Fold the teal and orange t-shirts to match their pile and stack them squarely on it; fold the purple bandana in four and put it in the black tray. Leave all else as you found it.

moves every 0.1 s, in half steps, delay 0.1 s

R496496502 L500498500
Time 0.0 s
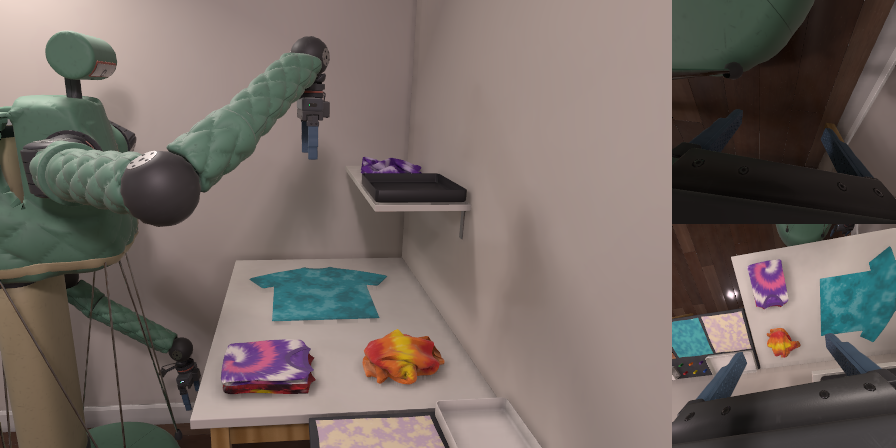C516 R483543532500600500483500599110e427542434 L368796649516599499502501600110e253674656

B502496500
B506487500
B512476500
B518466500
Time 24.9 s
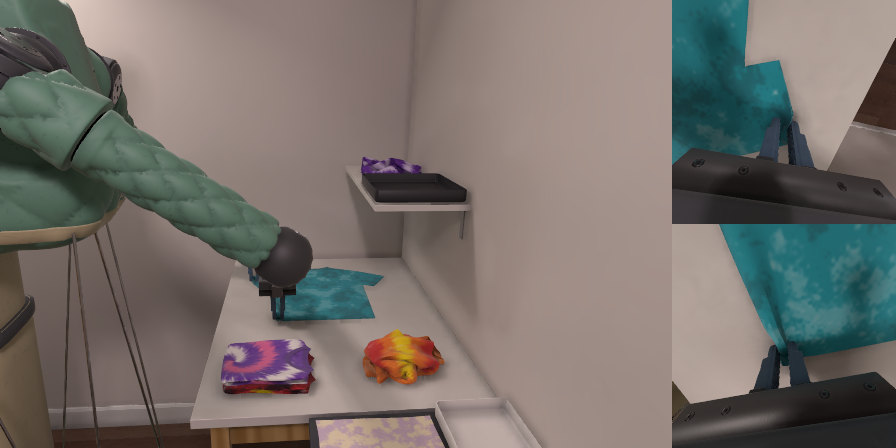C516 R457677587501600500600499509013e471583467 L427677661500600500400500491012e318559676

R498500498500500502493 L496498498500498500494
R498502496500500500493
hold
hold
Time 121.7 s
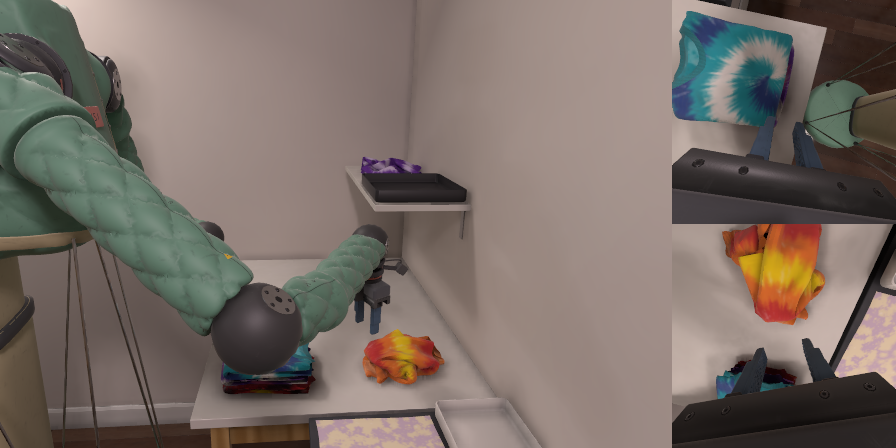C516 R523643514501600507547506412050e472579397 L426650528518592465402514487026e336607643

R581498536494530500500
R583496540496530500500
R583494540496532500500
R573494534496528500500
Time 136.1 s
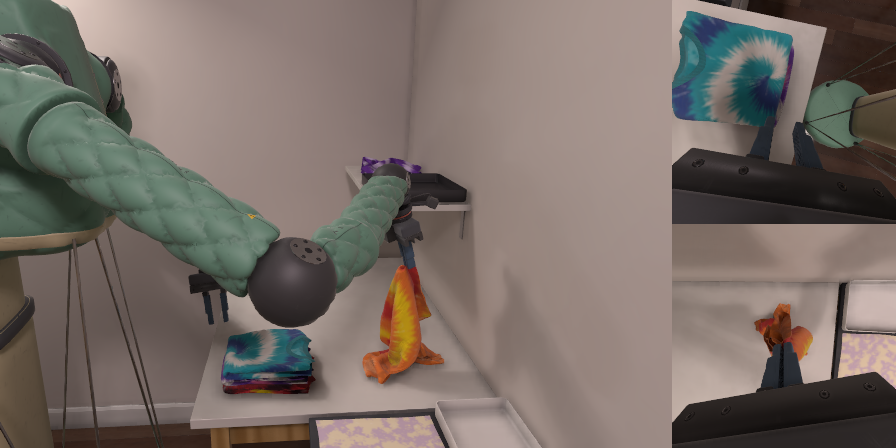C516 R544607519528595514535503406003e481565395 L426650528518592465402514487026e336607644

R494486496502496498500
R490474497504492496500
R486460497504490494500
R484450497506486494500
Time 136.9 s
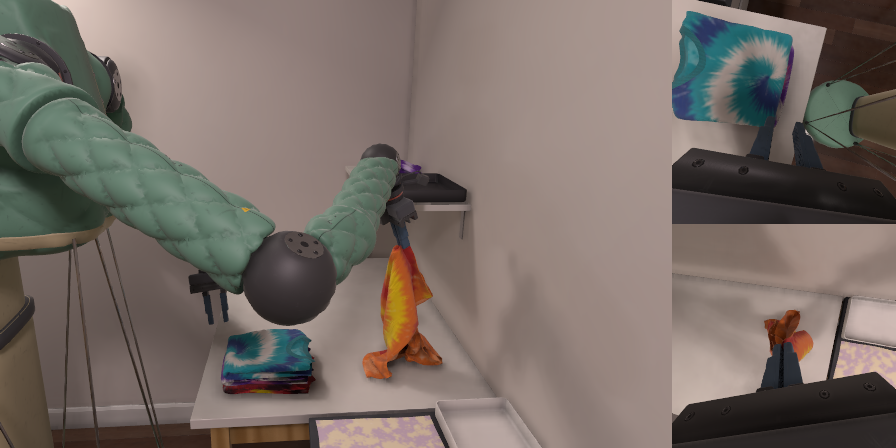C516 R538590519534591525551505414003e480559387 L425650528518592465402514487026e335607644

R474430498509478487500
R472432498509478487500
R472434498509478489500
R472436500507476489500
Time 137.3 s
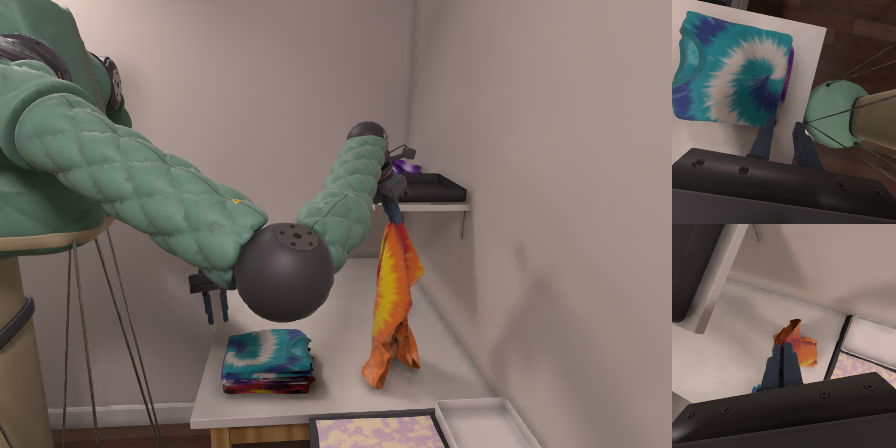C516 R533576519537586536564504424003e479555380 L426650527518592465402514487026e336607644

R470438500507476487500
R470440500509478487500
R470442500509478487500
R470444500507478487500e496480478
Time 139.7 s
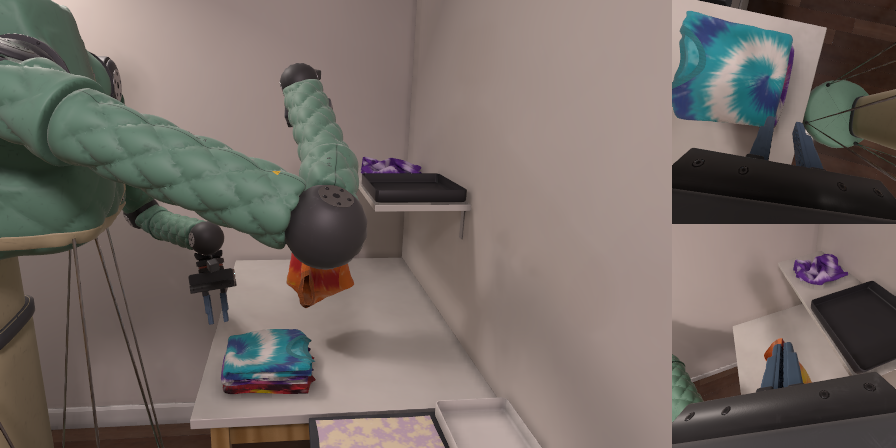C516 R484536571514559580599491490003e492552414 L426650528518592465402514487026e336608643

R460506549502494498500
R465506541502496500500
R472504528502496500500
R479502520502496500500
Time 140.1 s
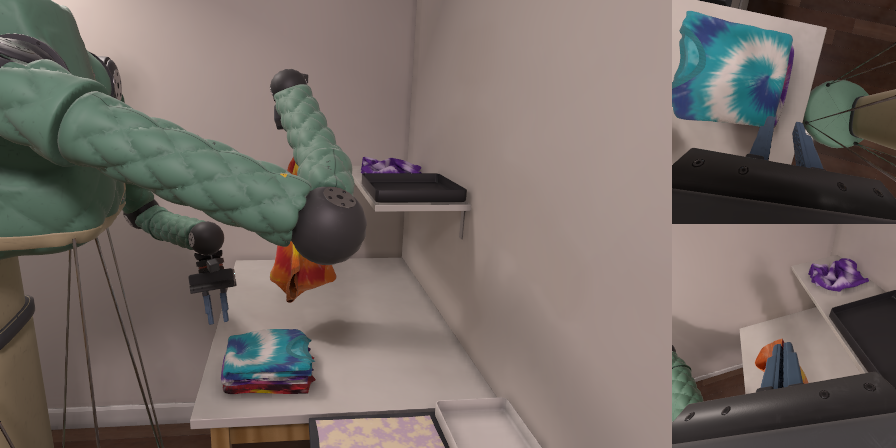C516 R476538582511557581599490494003e492554425 L426650528518592465402514487026e336608643

R489500509
hold
hold
hold
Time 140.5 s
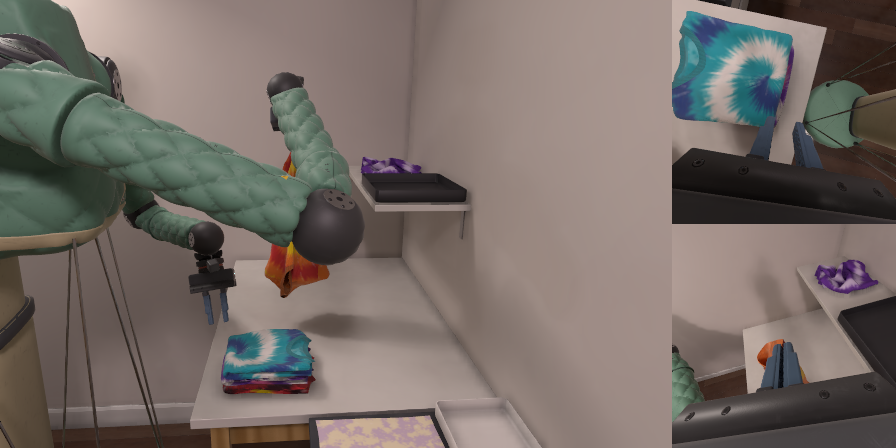C516 R474538585510557582599490495003e492555426 L426650528518592465402514487026e336608643

hold
hold
hold
R498496496
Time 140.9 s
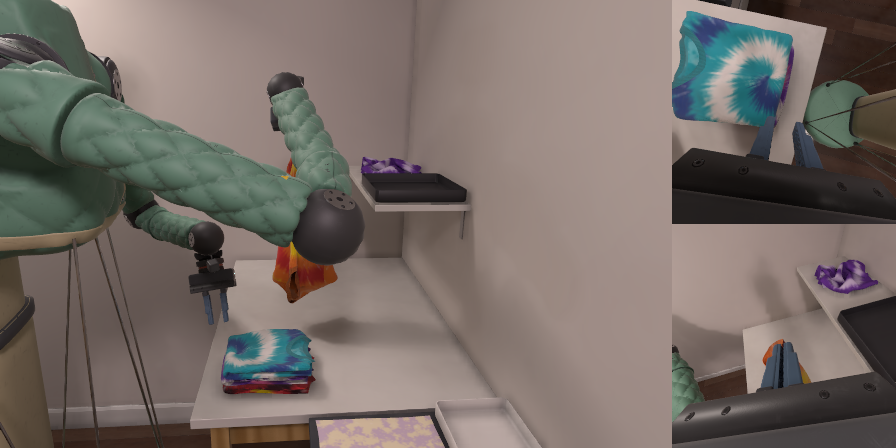C516 R474538585510557582599490495003e492555426 L426650528518592465402514487026e336608643

hold
hold
hold
hold
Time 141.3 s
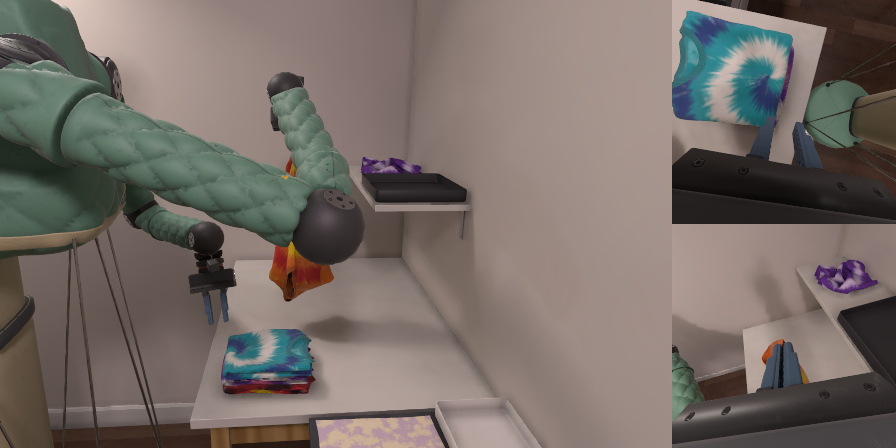C516 R474538584510557582599490495003e492555426 L426650528518592465402514487026e336608643

hold
hold
hold
hold
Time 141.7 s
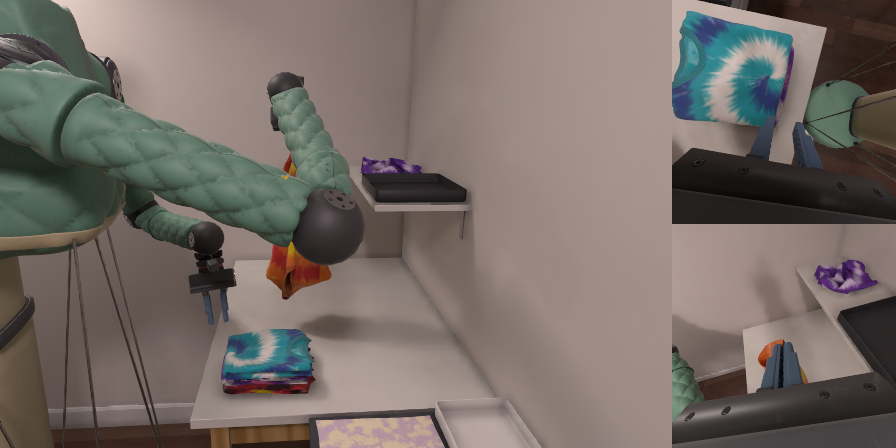C516 R474538584510557582599490495003e492555426 L426650528518592465402514487026e336608643

hold
hold
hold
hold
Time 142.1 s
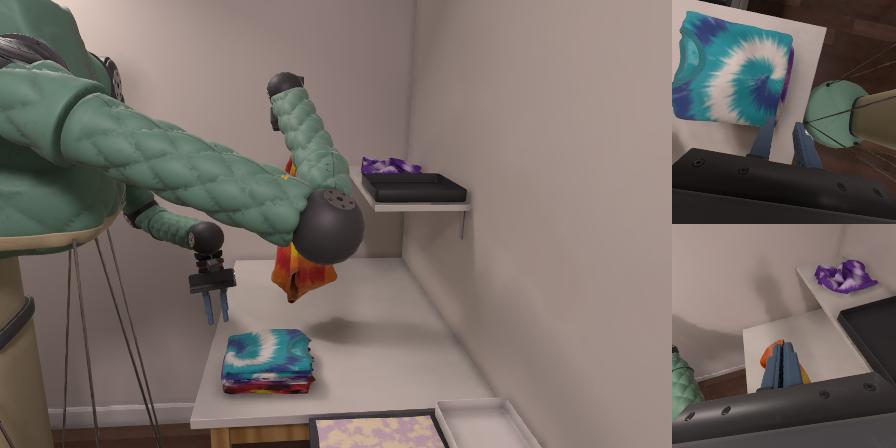C516 R474538584510557582599490495003e492555426 L426650528518592465402514487026e336608643

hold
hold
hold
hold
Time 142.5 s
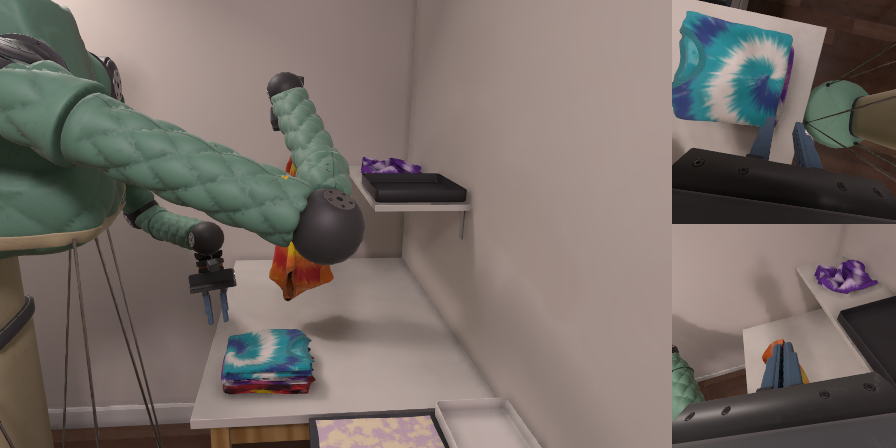C516 R474538584510557582599490495003e492555426 L426650528518592465402514487026e336608643

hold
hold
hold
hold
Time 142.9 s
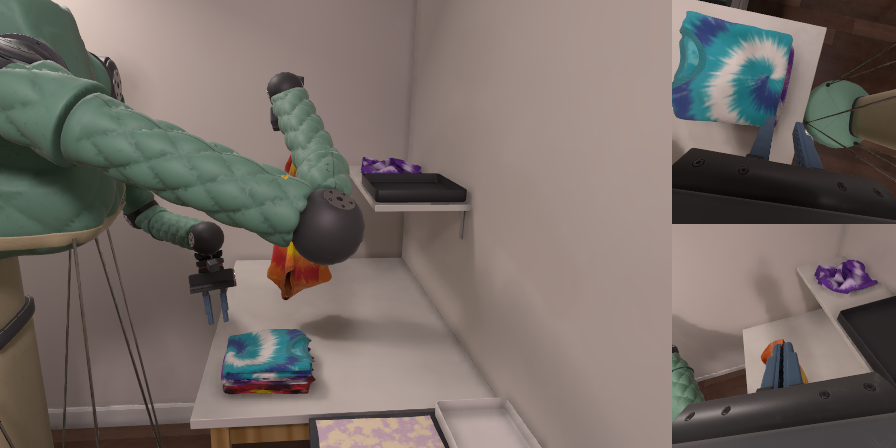C516 R474538584510557582599490495003e492555426 L426650528518592465402514487026e336608643

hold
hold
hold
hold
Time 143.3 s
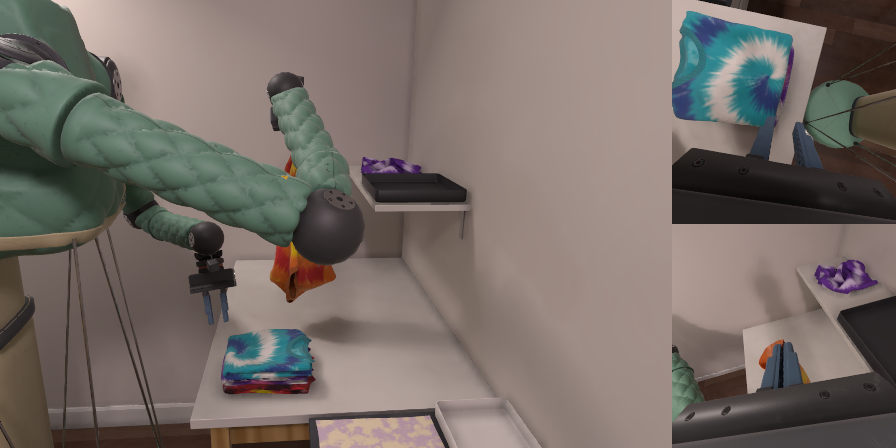C516 R474538584510557582599490495003e492555426 L426650528518592465402514487026e336608643

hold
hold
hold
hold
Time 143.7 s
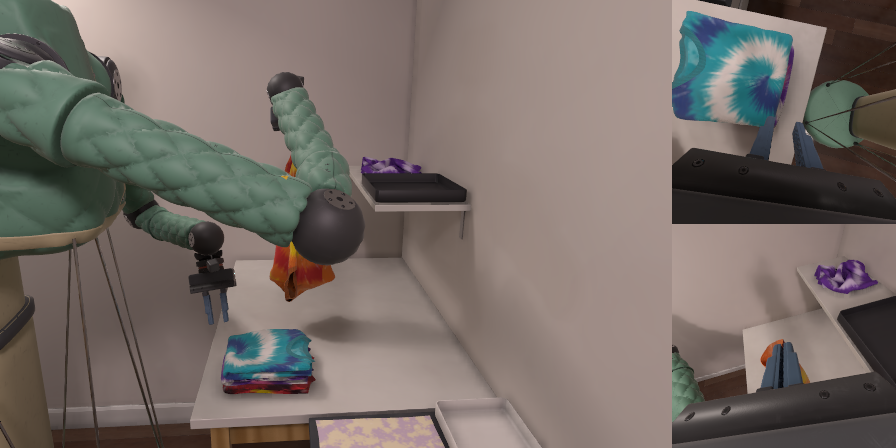C516 R474538584510557582599490495003e492555426 L426650528518592465402514487026e336608643

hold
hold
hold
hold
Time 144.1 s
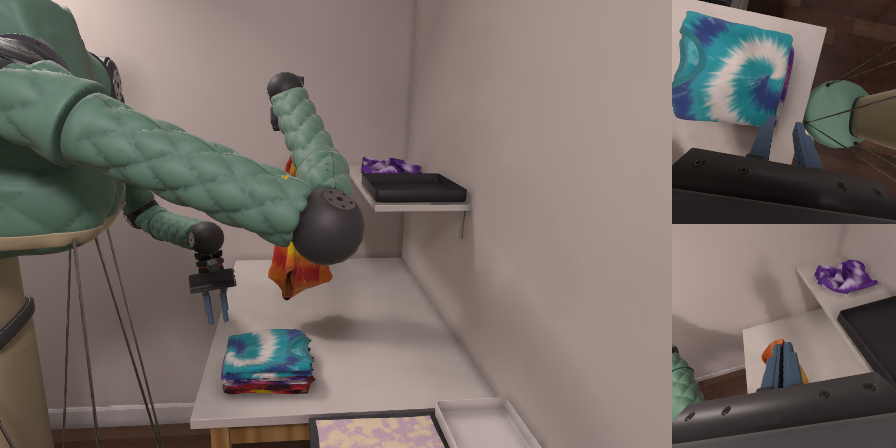C516 R474538584510557582599490495003e492555426 L426650528518592465402514487026e336608643

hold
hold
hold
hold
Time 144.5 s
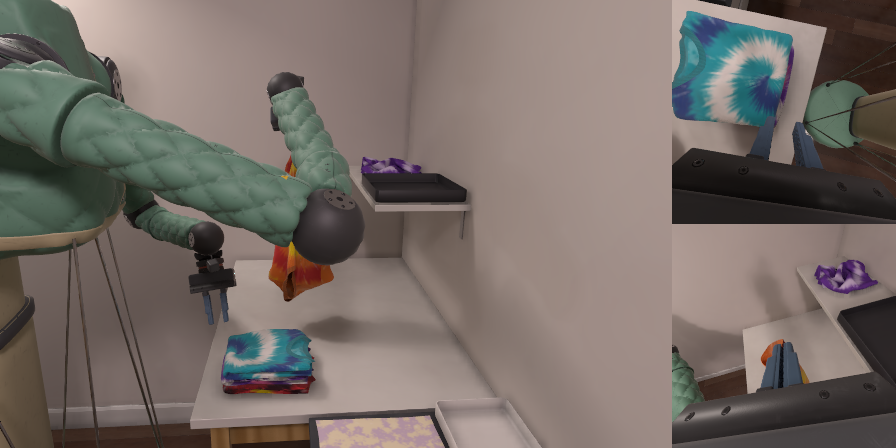C516 R474538584510557582599490495003e492555426 L426650528518592465402514487026e336608643

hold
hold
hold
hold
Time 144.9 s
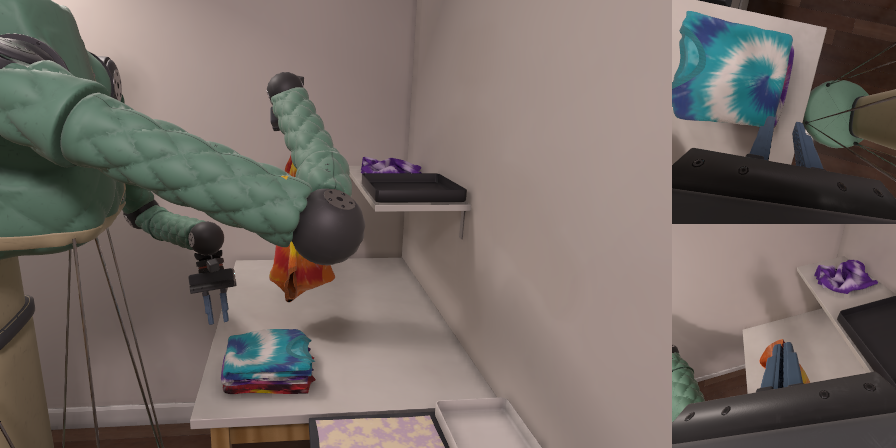C516 R474538584510557582599490495003e492555426 L426650528518592465402514487026e336608643

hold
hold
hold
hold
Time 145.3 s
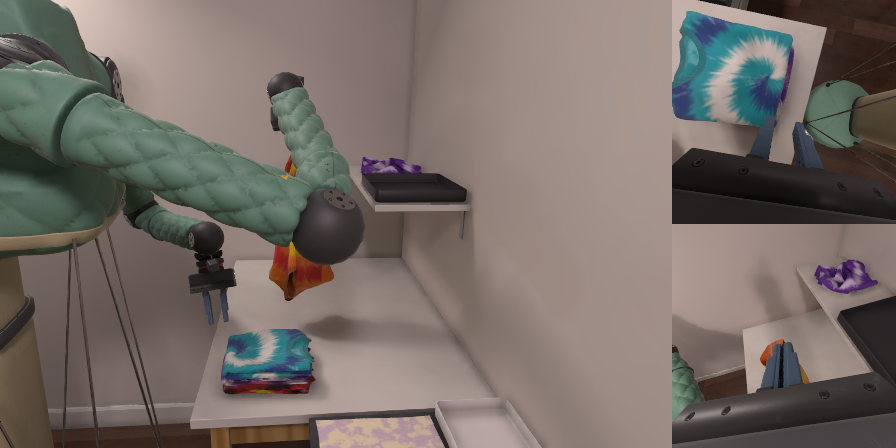C516 R474538584510557582599490495003e492555426 L426650528518592465402514487026e336608643

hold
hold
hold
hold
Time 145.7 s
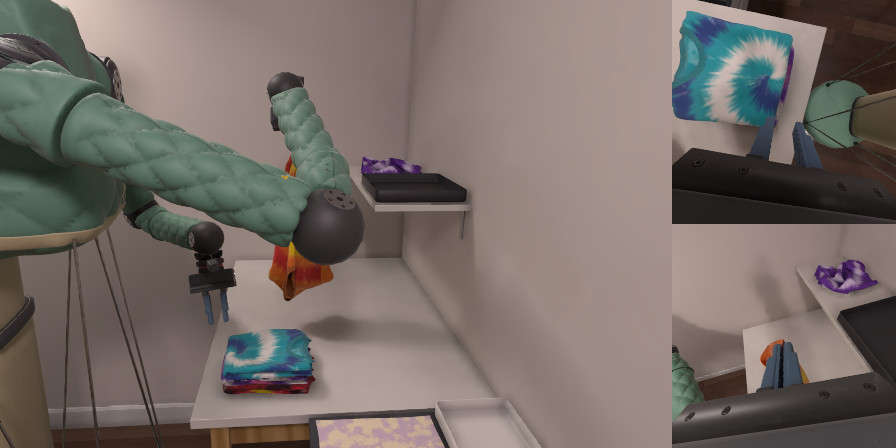C516 R474538584510557582599490495003e492555426 L426650528518592465402514487026e336608643

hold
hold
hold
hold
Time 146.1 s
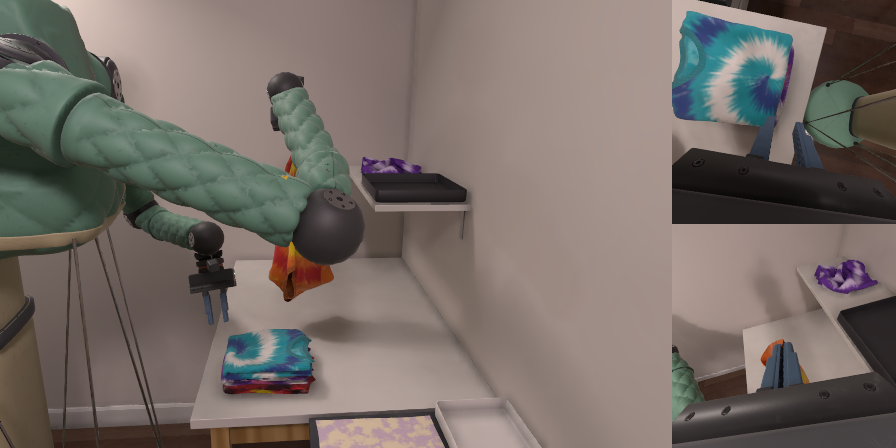C516 R474538584510557582599490495003e492555426 L426650528518592465402514487026e336608643

R498496498498498496500 L495496510502502500500
R498496498498496494500 L492494525
R498496500495494492500 L489492541504504502500
R496498500495492488500 L484492555506506502500
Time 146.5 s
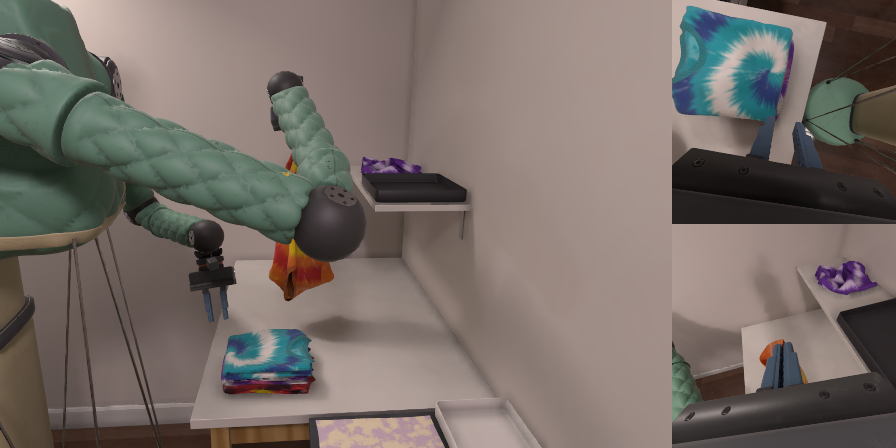C516 R474538585510558581599486498003e493553427 L424650533517593466402514489026e334604648

R494498500493492485500 L483490571506508502500e499436562
R494498500493490483500 L480490582508510503500e499422570
R494496502493488483500 L481490588508512503500
R496496502493488483500 L481490586508512503500
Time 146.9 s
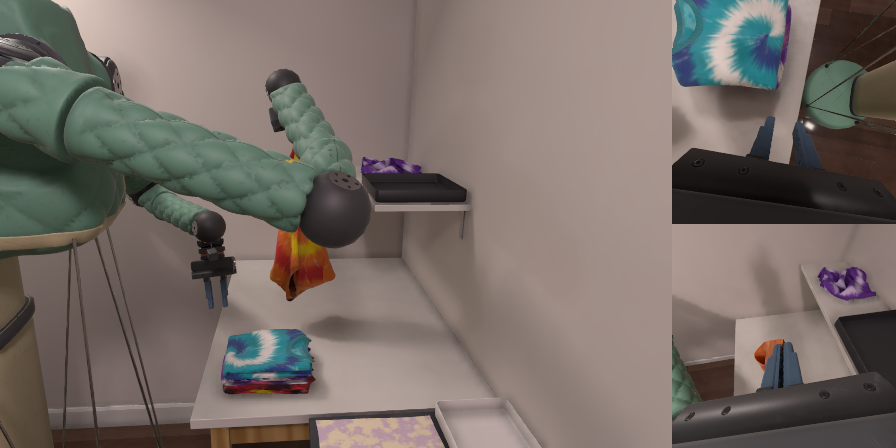C516 R473539586511561578596474506003e495547428 L420648551512595470401512497026e332587662

R494496500490488481500 L480490584508510503500
R492496501490488481500 L480492582510510503500
R492496503492488481500 L482492584510510503500
R492498505493488483500 L482494584508510503500
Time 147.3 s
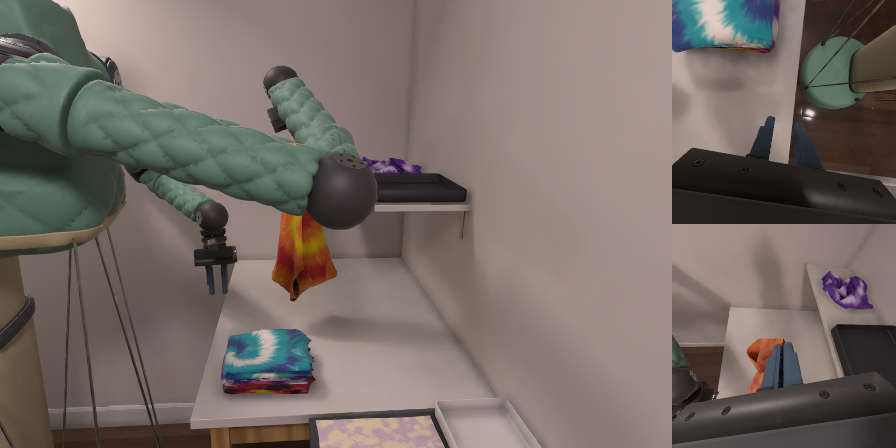C516 R473539587514564575591462516003e497541430 L417647569508597476401510506026e329569674

R492496507491490483500e510466521 L482494584508510503500
R490494507491490483500e510466521 L482496582508510503500
R490496507492488481500e508466521 L482496584508510501500
R492498505492488481500 L484496579508510501500
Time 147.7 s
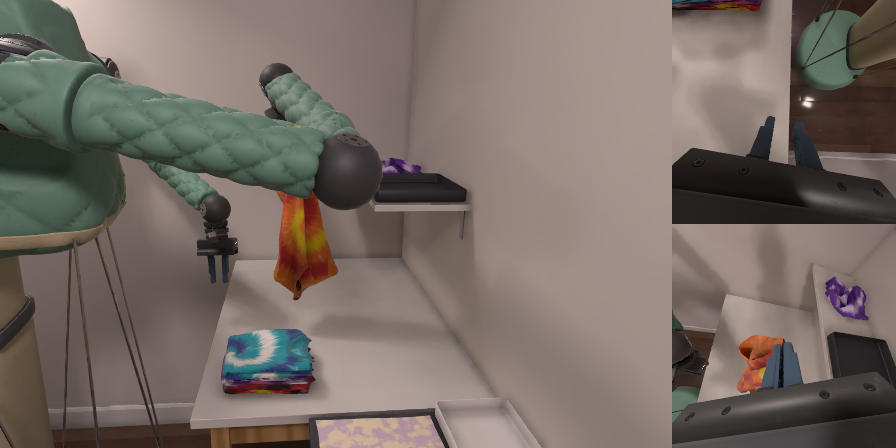C516 R471539589516567572583451526003e499533433 L413646588505598481401507514026e327549682

R490496505492488481500 L486496579508510501500
R490496507490490481500 L488498579508510501500
R490496507491490483500 L494498579506510502500
R489496509493488483500 L502498582506510500500
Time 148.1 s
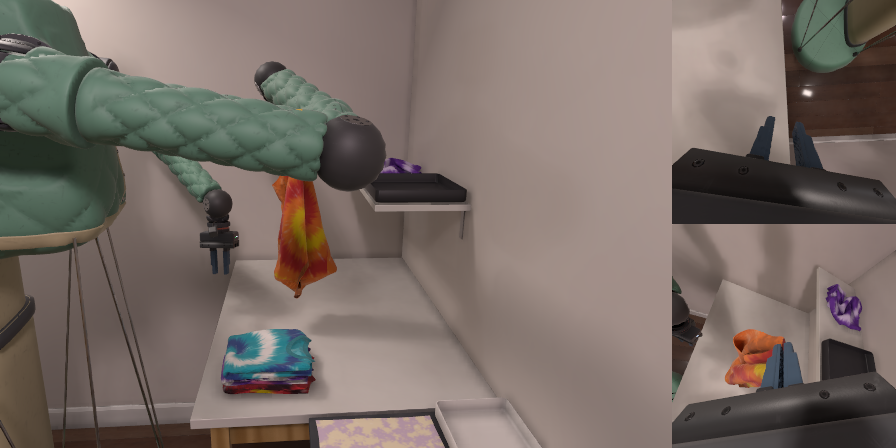C516 R470538591520569569573442536003e500526437 L411646606502599486403505522026e327532687

R488496507493488483500 L508500580506510500500
R488496507492488481500 L512500579506512500500
R488496507490488481500 L518500581506512500500
R487496509491490483500 L522502583506510500500
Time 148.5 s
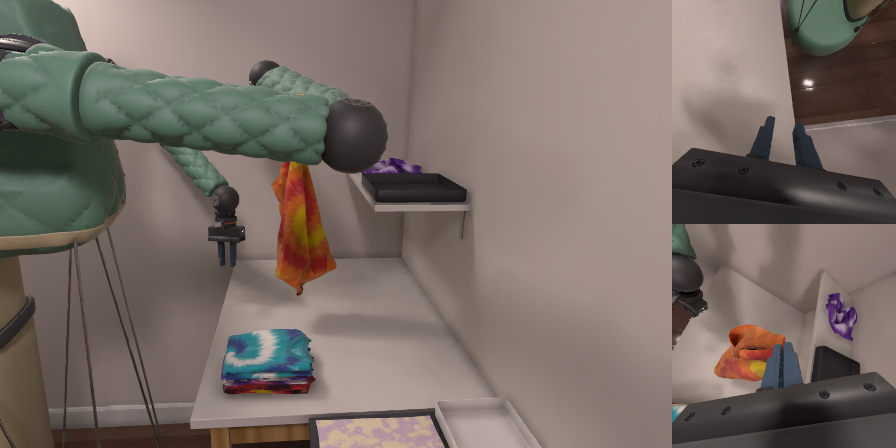C516 R468538594523570567561436546003e501520441 L414647624502599489405505530026e328521689

R485496509491488483500 L526502582506510500500
R481498508489486483500 L530502582506510502500
R477494508489486485500 L534504582506510502500
R473496508489488487500 L538504581506510500500
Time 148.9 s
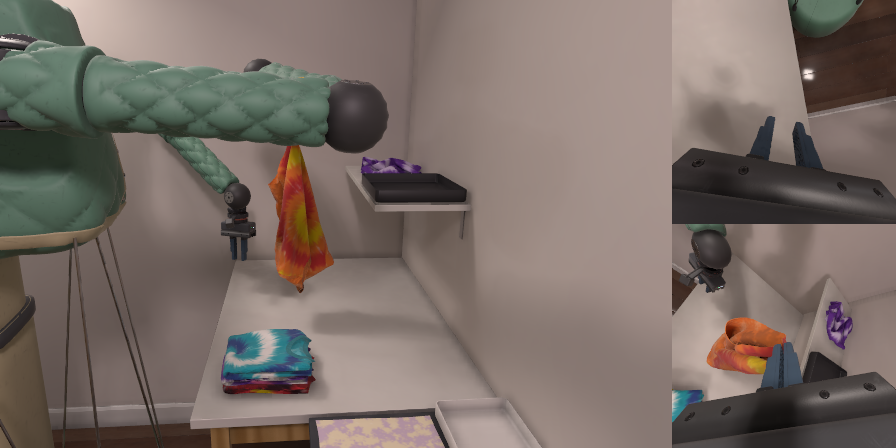C516 R464538597526572564548433557003e501513447 L421648642500600493407503538026e328519689

R467498509489488485500 L540504579506510500500
R463496509489486485500 L544506581508512499500
R461496509487486485500 L546506579508512499500
R455498510487486485500 L548506579506510500500
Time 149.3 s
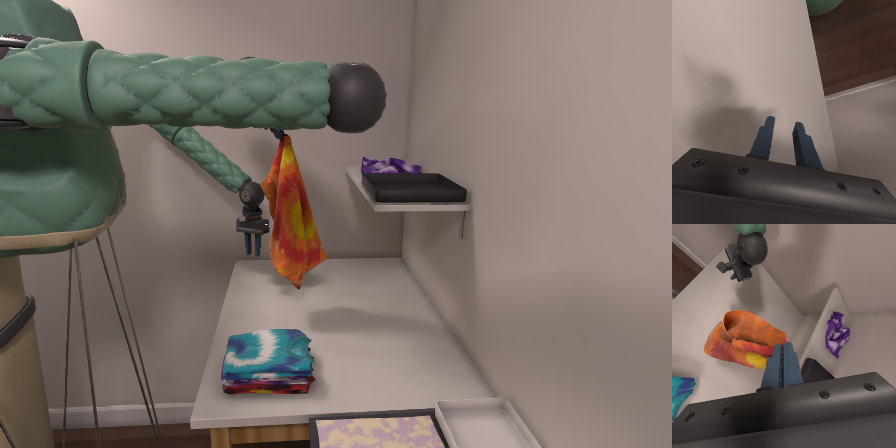C516 R457539599528575560535434567003e500505455 L431650660500600497411501545026e329524689

R453496510489486485500 L543506569506508500500
R449496510489486487500 L535506558506508500500
R446496508489486485500 L521500535
R442496508489486485500
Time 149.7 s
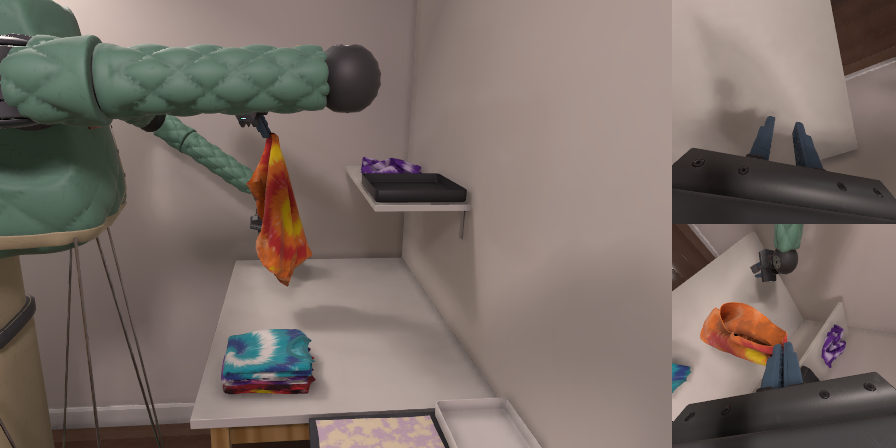C516 R447539602530577556520437575003e498498465 L438652673499600500413500550026e331530688

R439496511489486485500 L500496498
R437496511487488485500
R437496511487488485500
R437496513489486485500 L498496498
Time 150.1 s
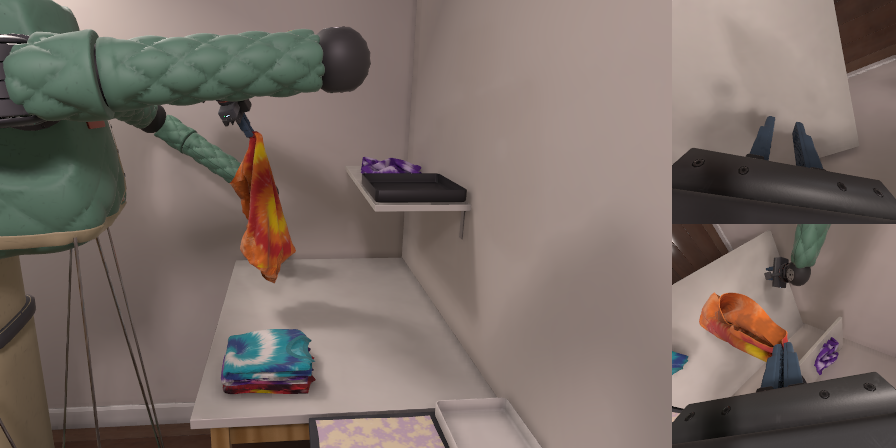C516 R434538605534578552506443582003e494489478 L439652673500600500413500550026e331531688

R435498513489486485500
R435498511489486487500
R440496509489488487500
R450494508491490489500
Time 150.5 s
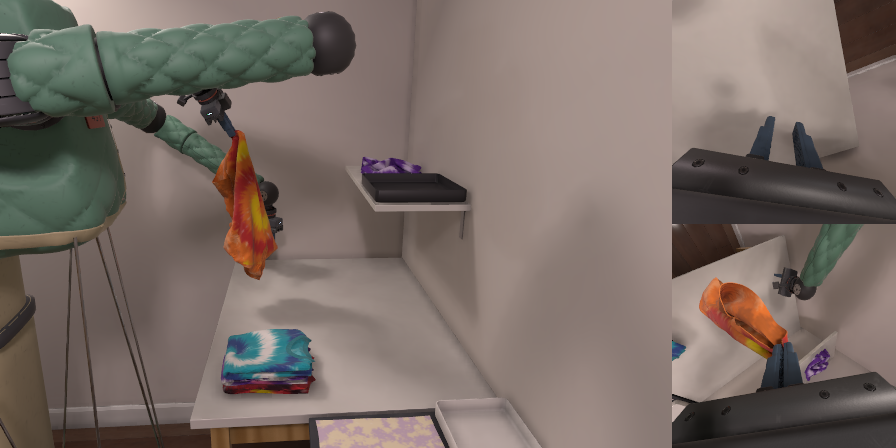C516 R421539608537579549492450586003e488482492 L439652673500600500413500550026e331531688

R462496505493492492500
R474496502496496494500
R486496499
hold
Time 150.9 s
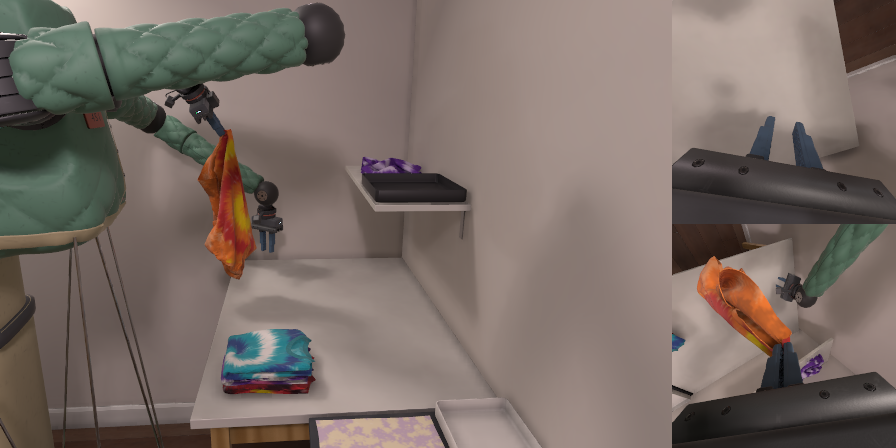C516 R415538610539579548487453587003e484479497 L439652673500600500413500550026e331531688

hold
hold
hold
L498494498
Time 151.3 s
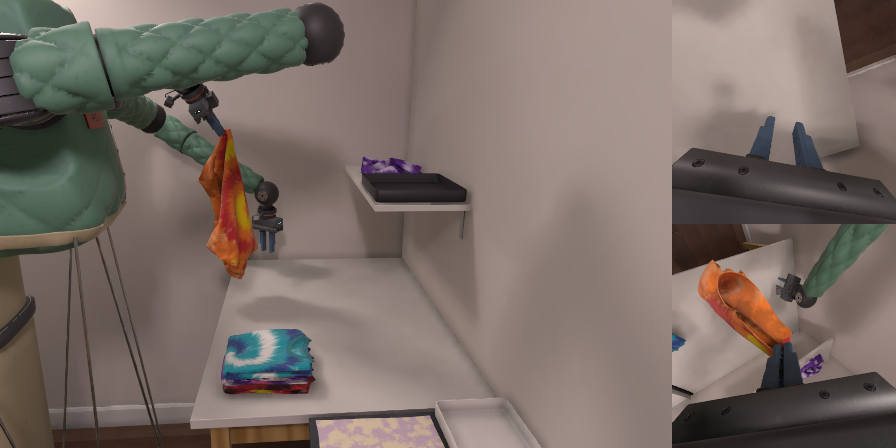C516 R415538610539579548487453587003e484479498 L439652673500600500413500550026e331531688

hold
L498494496
hold
L498496498
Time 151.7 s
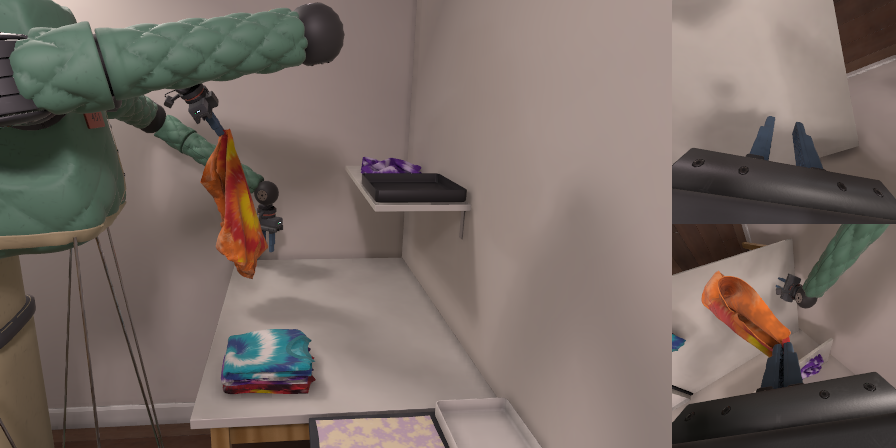C516 R415538610539579548487453587003e484479498 L439652673500600500413500550026e331530688

hold
hold
hold
hold
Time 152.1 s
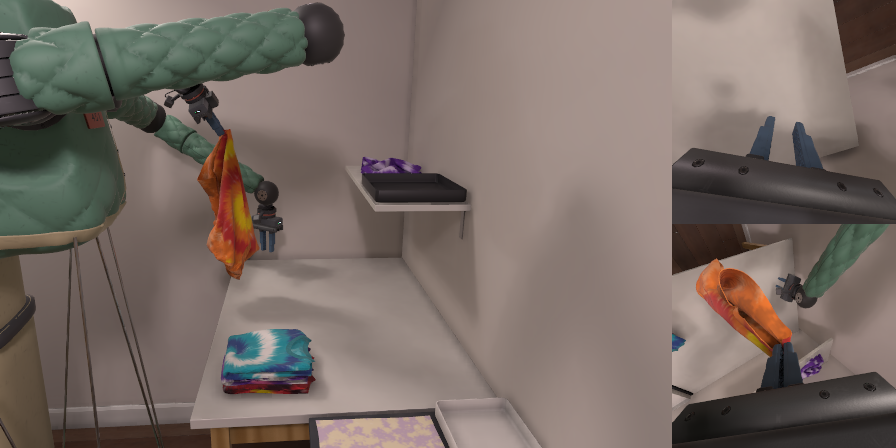C516 R415538610539579548487453587003e484479498 L439652673500600500413500550026e331530688

hold
hold
hold
hold
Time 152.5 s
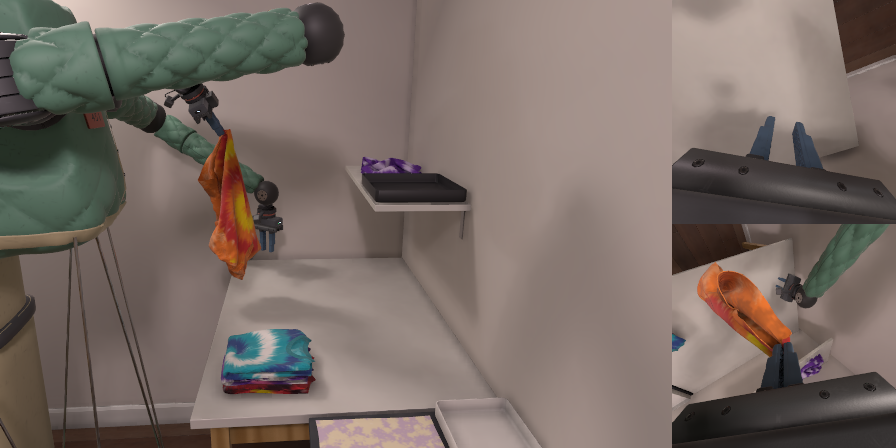C516 R415538610539579548487453587003e484479498 L439652673500600500413500550026e331530688

hold
hold
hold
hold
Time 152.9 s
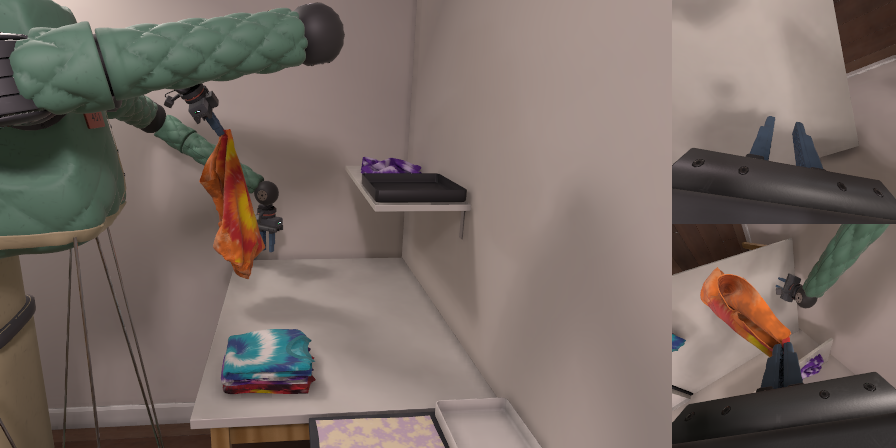C516 R415538610539579548487453587003e484479498 L439652673500600500413500550026e331530688

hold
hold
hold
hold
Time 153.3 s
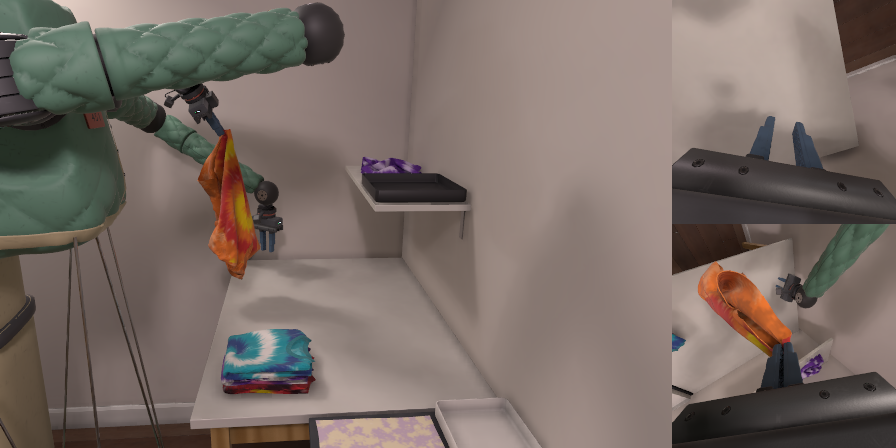C516 R415538610539579548487453587003e484479498 L439652673500600500413500550026e331530688

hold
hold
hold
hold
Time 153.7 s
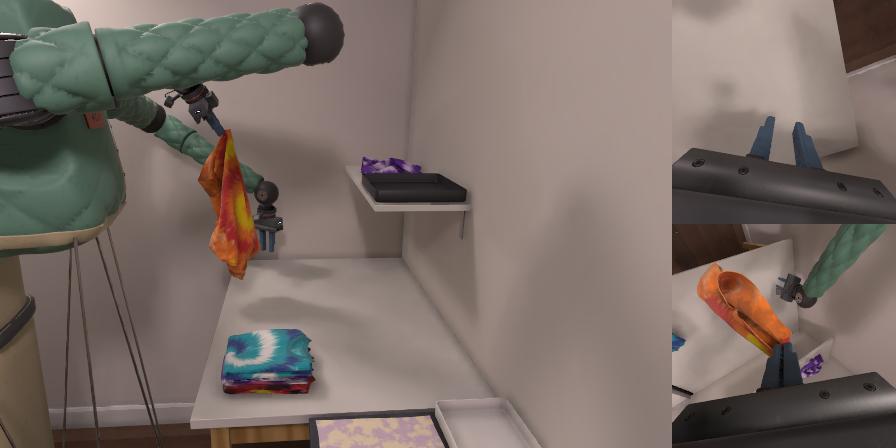C516 R415538610539579548487453587003e484479498 L439652673500600500413500550026e331530688

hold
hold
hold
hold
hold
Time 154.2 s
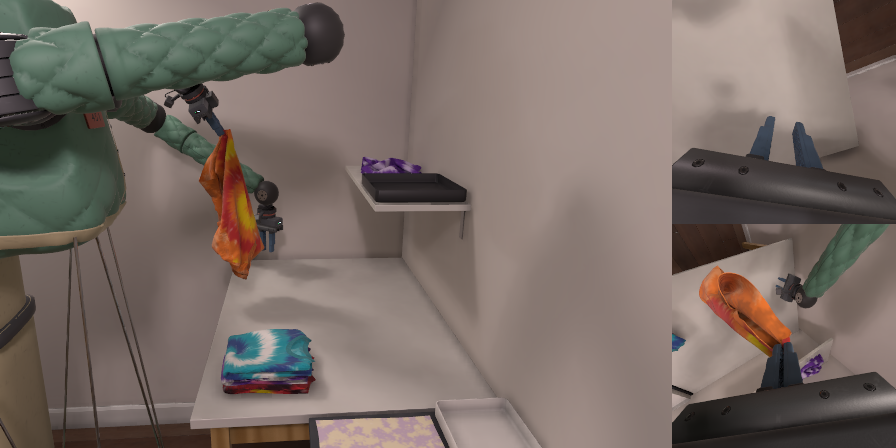C516 R415538610539579548487453587003e484479498 L439652673500600500413500550026e331530688

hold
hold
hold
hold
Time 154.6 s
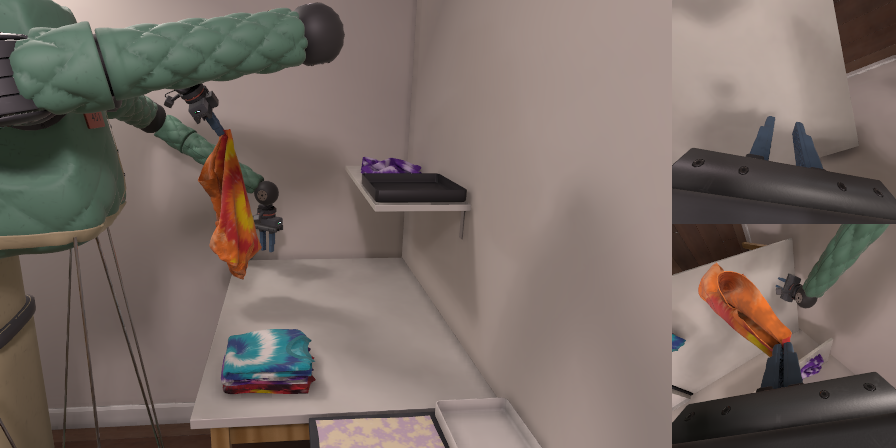C516 R415538610539579548487453587003e484479498 L439652673500600500413500550026e331530688

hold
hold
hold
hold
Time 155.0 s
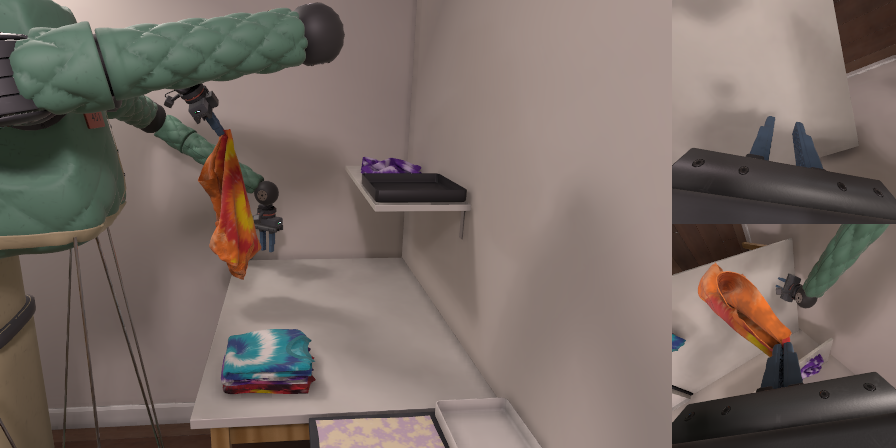C516 R415538610539579548487453587003e484479498 L439652673500600500413500550026e331530688

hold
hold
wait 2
R498498496
R498502496
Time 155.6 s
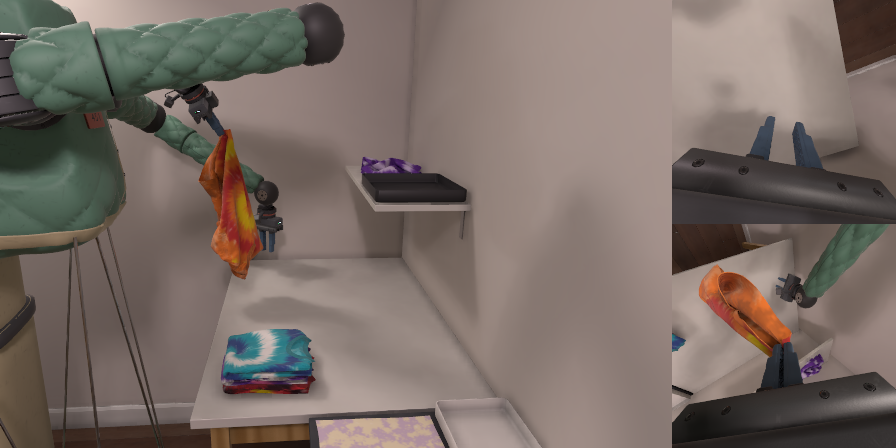C516 R415538610539579548487453587003e484479498 L439652673500600500413500550026e331530688

R498508496e498516504 L498494498e506512500
R498516496e498524504 Le504514502
R498522496e498532504 Le502520502
R498526498e498536504 Le500522502
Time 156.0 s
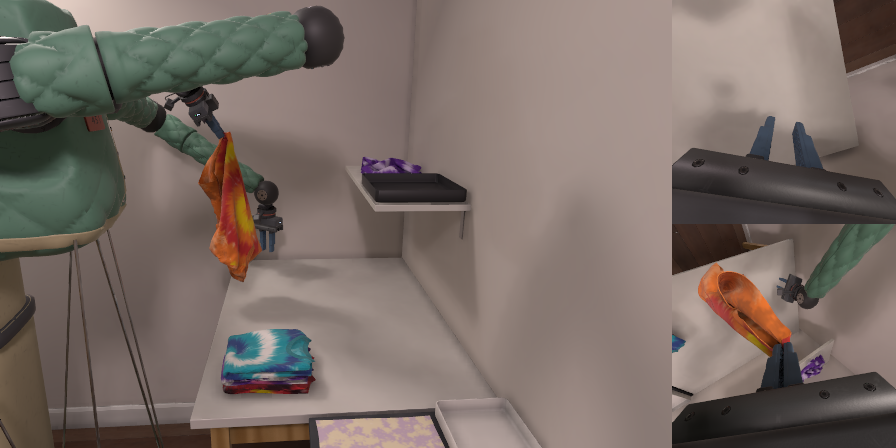C516 R415542609539579548487453587003e484482497 L439652673500600500413500550026e331530689

R498530498e498540504 Le500522502
R496534496e500544504 Le500524502
R498536496e500546504 Le498524502
R498538496e500546504 Le500526502
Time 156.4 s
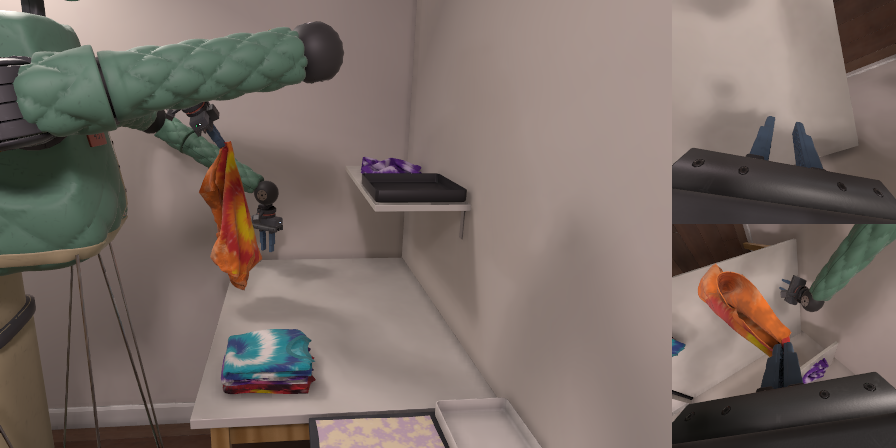C516 R415549610539579548487453587003e484490498 L439651673500600500413500550026e331532690

R498536496e500546504 Le500524502
R498536496e500544504 Le500526502
R498532496e498542504 Le498526500
R498526498e500538502 Le500524500
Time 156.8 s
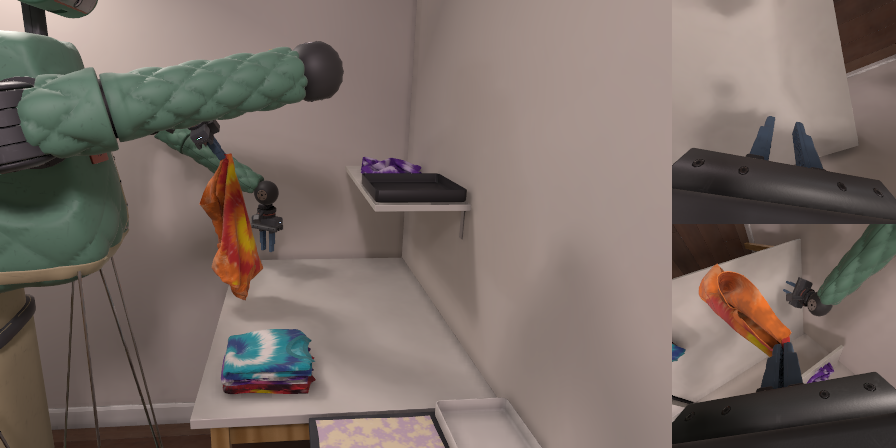C516 R415558609539579548487453587003e484499498 L439651673500600500413500550026e330533690

R498520498e498532504 L498498498e500526500
R498516496e500526504 Le500526502
R496510496 L498498496
hold
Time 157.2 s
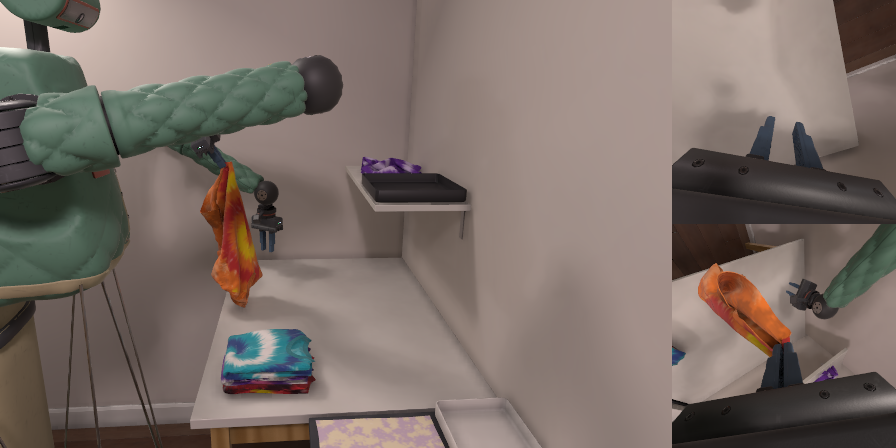C516 R415563610539579548487453587003e484503498 L438652673500600500413500550026e329534690

hold
L498498498
hold
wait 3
R496498496500496498500
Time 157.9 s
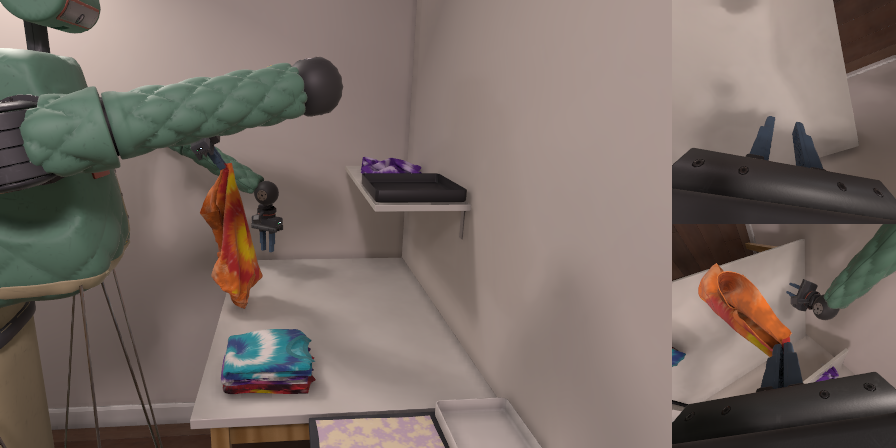C516 R415563610539579548487453587003e484503498 L439652673500600500413500550026e330534690

R494496496498494498500
R494496496496494496500
R492496497496492494500
R490496497495488492500
